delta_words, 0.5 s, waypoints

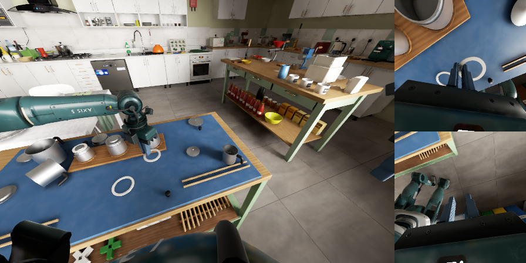R 368 218 151, -1 100 0, 97 1 26, 25. L -201 383 358, -1 100 0, 90 0 -43, 8. Base. Head 11 39. Camera 1312, 0 62 78, 100 0 0

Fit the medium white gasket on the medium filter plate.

R right 0 L left 174 up 24 away 56 ccw 1 close 8 B500500500
